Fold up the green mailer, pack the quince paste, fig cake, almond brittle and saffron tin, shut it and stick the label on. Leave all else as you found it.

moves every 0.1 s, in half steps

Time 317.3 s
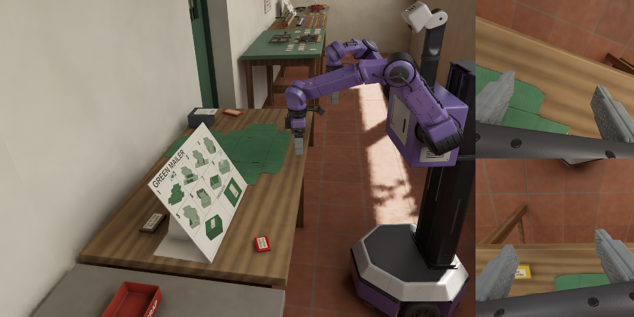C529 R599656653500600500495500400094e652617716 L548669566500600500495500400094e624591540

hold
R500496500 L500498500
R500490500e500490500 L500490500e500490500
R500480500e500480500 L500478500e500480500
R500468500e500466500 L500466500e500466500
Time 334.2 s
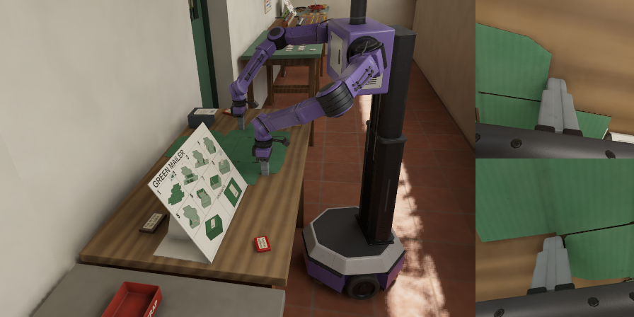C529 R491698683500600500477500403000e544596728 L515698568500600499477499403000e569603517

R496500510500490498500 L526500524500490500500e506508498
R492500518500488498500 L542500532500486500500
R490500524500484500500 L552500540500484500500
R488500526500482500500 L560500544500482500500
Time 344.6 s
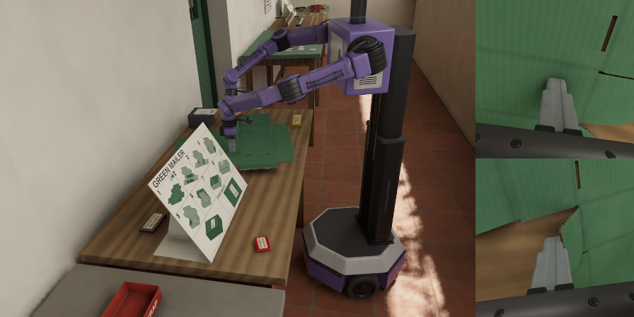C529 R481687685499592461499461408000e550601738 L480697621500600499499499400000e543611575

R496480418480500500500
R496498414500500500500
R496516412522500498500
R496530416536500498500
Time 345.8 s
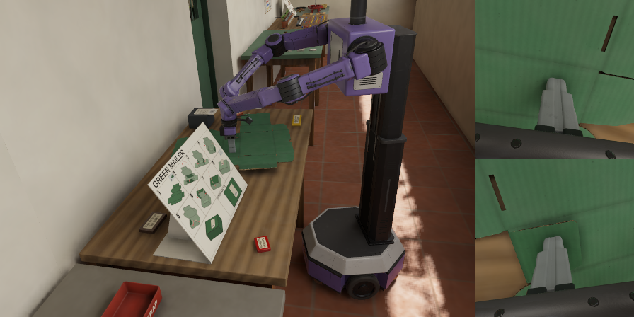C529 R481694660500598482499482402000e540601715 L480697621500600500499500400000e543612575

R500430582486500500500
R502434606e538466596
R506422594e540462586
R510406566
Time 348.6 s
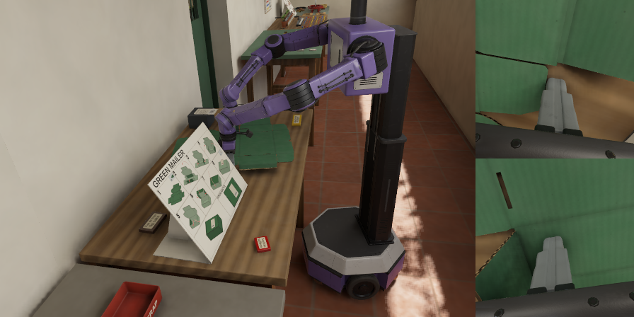C529 R481697661500600500499500400000e539601706 L480698588500600499499499400000e547609550

L498490512508500500500
L498482512524500500500
L498470514538500498500e522506454
L500462518548500498500
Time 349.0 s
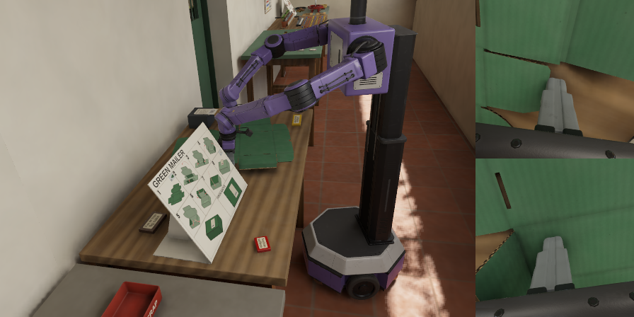C529 R481697662500600500499500400000e539601706 L480695589500600508499508400000e548609547

L500454526552500498500
L500446542552500500500
L500448558550500500500
L502454574544500498500
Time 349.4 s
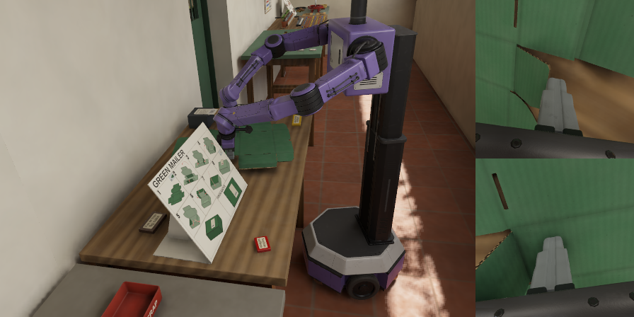C529 R481697662500600501499501400000e539601706 L480688594500594535499535406000e552610540

L500472550526500498500
L500496496500500498500e504502494
R498506500 L498526446476500500500e502498494
L498552424460500500500e498498504
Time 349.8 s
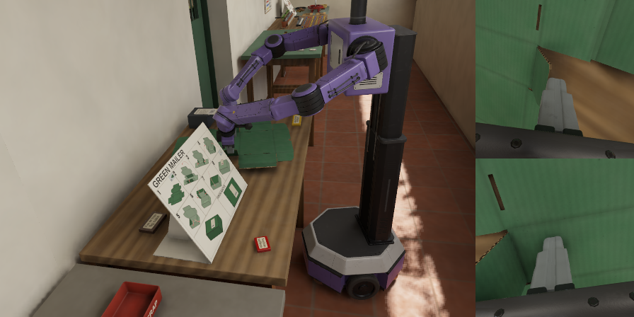C529 R481697662500600500499500400000e539601706 L480685596500592540499540408000e552611539

L496564432454500502500e488496520
L498568458454500502500e482502536
L498554492454500502500e476504552
R498506500 L498534522454500502500e470498568
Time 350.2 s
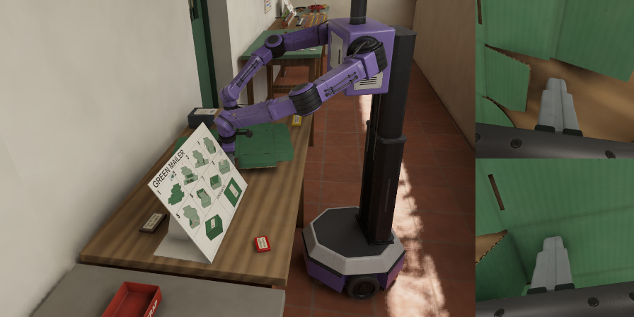C529 R481697662500600500499500400000e539601707 L480695588500599517499517401000e550611543

L500510536470500500500
R498506502 L498492530498500500500
L498476520526500500500
L498464514542500500500
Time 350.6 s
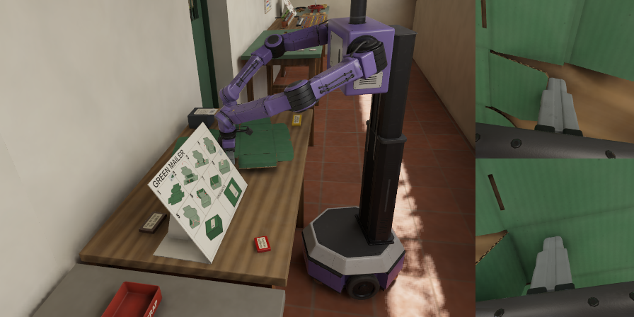C529 R481697662500600500499500400000e539601706 L480695592500600509499509400000e548610548

L500456522548500498500
L500450536550500498500
L500450554548500498500e518514474
L500456570546500498500e512520490
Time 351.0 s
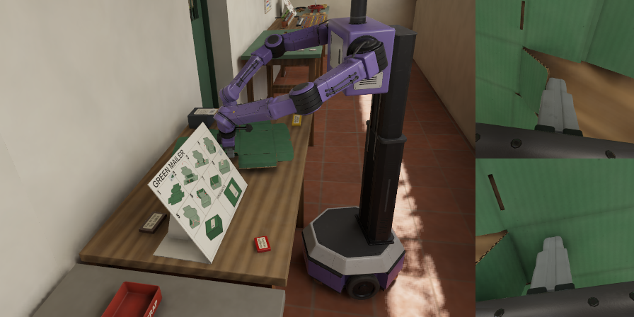C529 R481697662500600500499500400000e539601706 L481688597500594535499535406000e551610541

L500470580e502518510
L500490586510500500500
L500508588488500500500
L502524588470500500500
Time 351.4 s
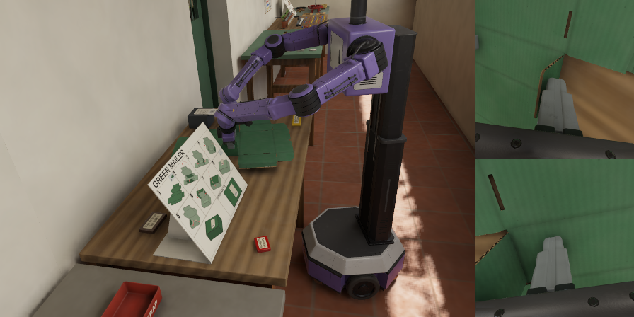C529 R481697662500600500499500400000e539601706 L480684610500589545499545411000e550612545

L502538580460500502500
L502552566454500502500
L500554548460500502500
L498548528472500502500
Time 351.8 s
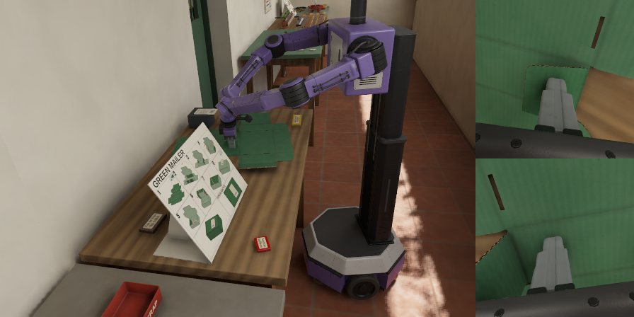C529 R481697662500600500499500400000e539601706 L481691622501597524499524403000e544610561

L498534514484500502500
L498522506
L498492490502500500500e502502486
L498454470510500500500e504486440
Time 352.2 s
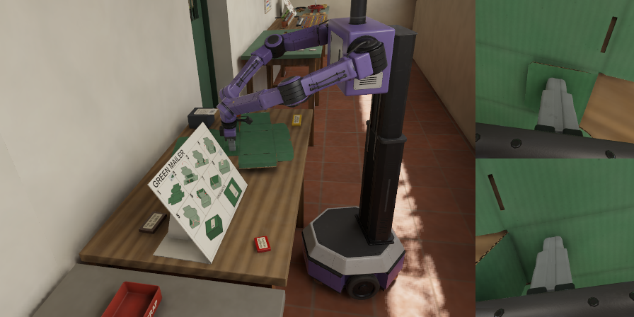C529 R481697662500600500499500400000e539601706 L481695623500598518499518402000e543611567

L496432436514500500500e510478404
L494434402
L498432396
L504412418
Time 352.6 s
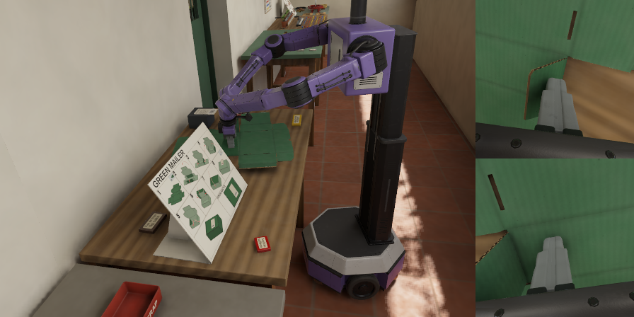C529 R481697662500600500499500400000e539601706 L480685611499597523499523403000e546607551

L506408452
L506432478e508468464
hold
L500490498
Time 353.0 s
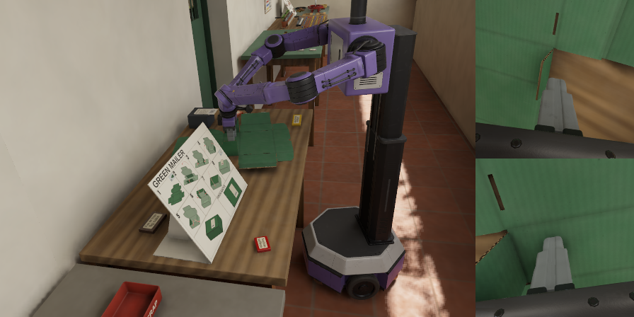C529 R481697662500600500499500400000e539601706 L482673605499597524499523403000e547601543

hold
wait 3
L498502500
L496502500
hold
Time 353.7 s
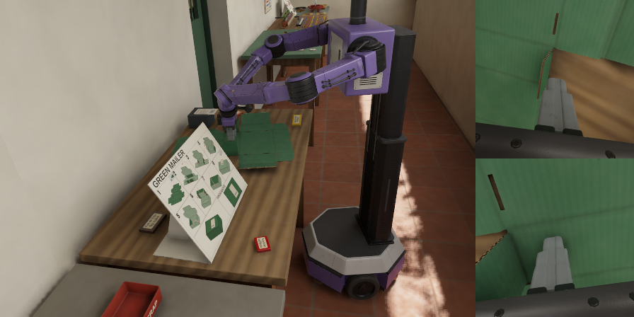C529 R481697662500600500499500400000e539601707 L482673605500597524499524403000e547601543

hold
hold
R522482502 L542504498496500500500
R550460502 L584508494490500500500e524486448
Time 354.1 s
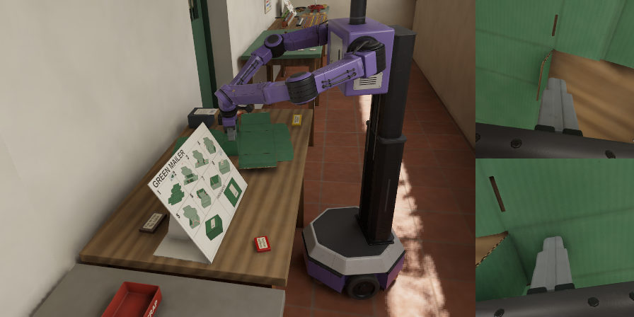C529 R482696662500600500499500400000e539601707 L484673604500597522499522403000e548601543

R586454502 L622512486484500500500e534480432
R616464500 L636516478482500500500e538486434
R632482502e518446564 L636522466482500500500e542486434
R636492502e518454556 L632530456482500500500e544492438
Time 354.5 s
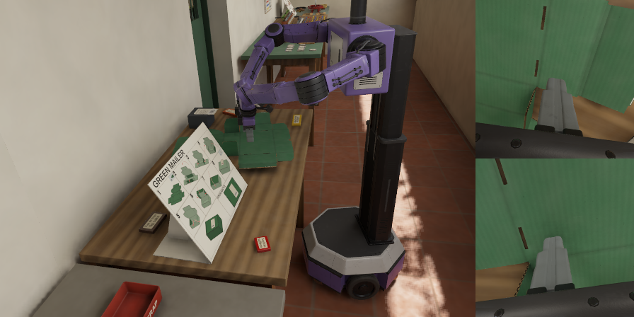C529 R500691662499600500499500400000e540590718 L505676601499599513499513401000e554598532

R636496502e518462548 L628536450482500498500e544498444
R638494500e518464540 L628538448482500498500e546498446
R640494500e516468534 L626538446482500498500e546502450
R638496502e514474526 L622544448484502500500e546510456
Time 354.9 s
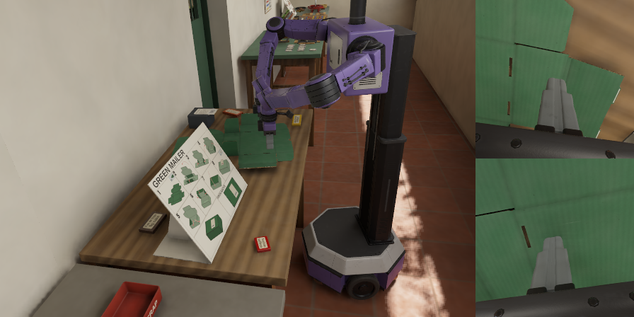C529 R521690663499600500499500400000e543584725 L525682593499600503499503400000e561598523

R626512502e508490516 L602564458
R608530502e502506506 L576586470
R572540500e496520494 L544586484498500498500
R538540500e494522490 L520570492
